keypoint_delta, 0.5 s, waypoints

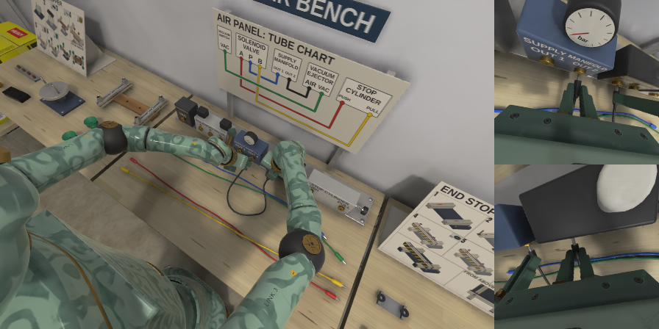R 118 748 424, -13 97 20, 81 22 -54, 12. L 28 753 479, 50 81 32, 80 -29 -53, 12. Base. Camera 811, 3 85 53, 100 -4 0

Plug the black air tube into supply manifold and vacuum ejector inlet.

R507500511510503494491498507 L507500510490503507510496494 B500500500
